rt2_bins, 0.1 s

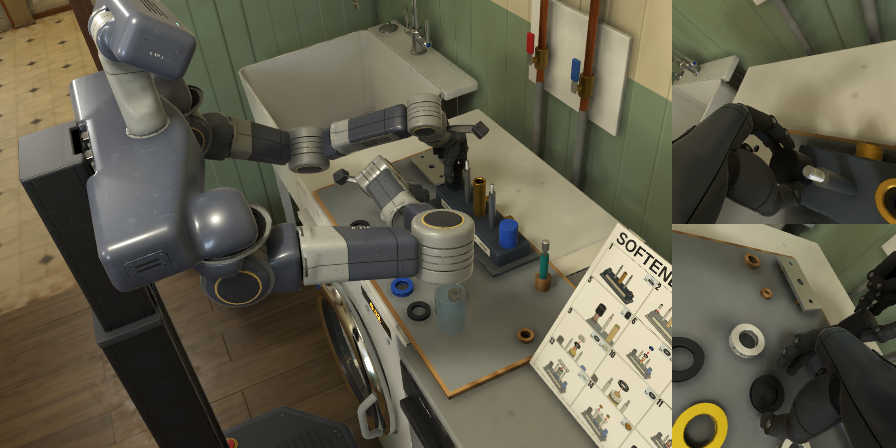R 471 78 896, 0 0 -100, 77 64 0, 51, tips 15 14 125, 24 80 125, 6 80 125, -10 40 66, -21 39 59. L 616 110 960, 0 -1 -100, -74 -68 0, 36, tips 15 -21 124, 24 -71 126, 6 -73 126, -10 -40 66, -21 -39 60. Base. Camera 44 -940 1839, 20 74 -64, 92 -37 -15

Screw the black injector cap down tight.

0 128 128 128 128 128 128 118 128 128 128 128 128 128 128 128 128 128 128 128 128 128 128 128 128 128 128 129 89 202 128 128 128 128 128 128 128 128 128 128 128 128 128 128 128 128 128 128
